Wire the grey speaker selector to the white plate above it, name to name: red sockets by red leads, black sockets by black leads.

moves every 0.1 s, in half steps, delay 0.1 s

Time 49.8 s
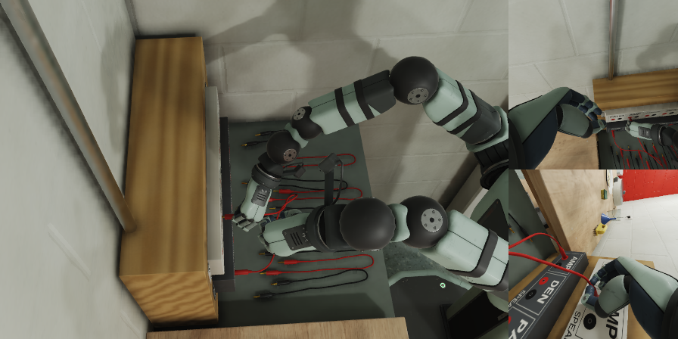C560 R489774377445583505491500400000t514532589i516545591m505536561r492534555e576699414 L508695339492580560590479539008t513471605i518450605m503450605r490449602e601682303

Rt503516491i504484489m500500497r500500498
R501498498t502512494i503488492r500500498
R498496499t501510495i502490494m500500497r500500498
R494496500t502511494i503488493r500500498
R488496501t502514492i503486491m500500497r500500498
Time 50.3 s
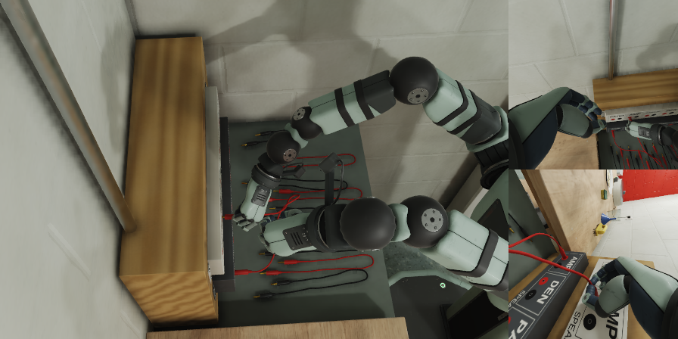C560 R489774377445583505491500400000t514532589i516544591m505536557r492534551e576700414 L508695339492580560590479539008t513471605i518450605m503450605r490449602e601682303

R482498501t503516491i504485489r500500498
R475498500t503519489i504483487m500501498r500501498
R473498501t503520488i504481486
R475496500t504522486i505480485m500501499r500501499
Rt503522486r500501499
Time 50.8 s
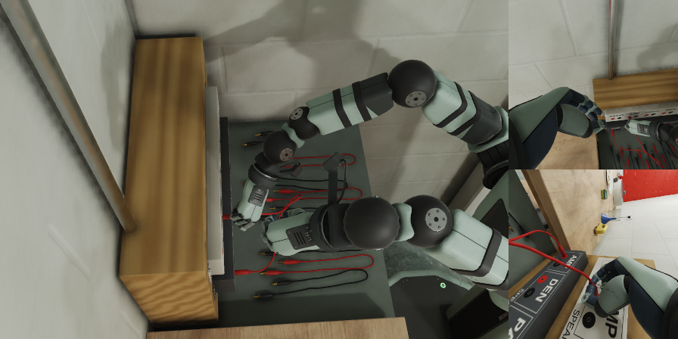C560 R488774377445584505492500400000t515532588i516543590m505537553r492535548e574702413 L509695339492580560590480539008t513471605i518450605m503450605r490449602e601683304

hold
Rr500501499
hold
hold
R485492500
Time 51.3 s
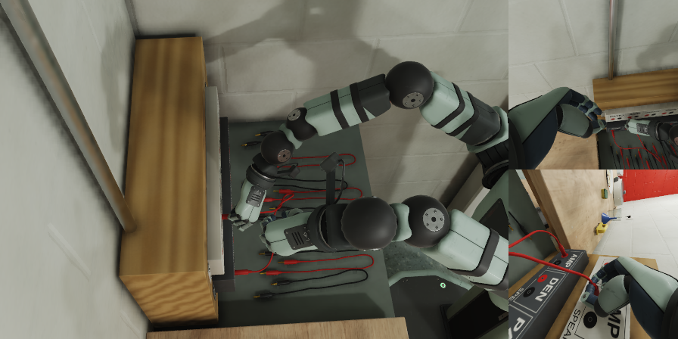C560 R487774377445584505492500400000t516532588i517542589m505537553r492536547e573703413 L509695339492580560590479539008t513471605i518450605m503450605r490449602e601683304

R485494500
hold
R485494500
hold
Ri504482487
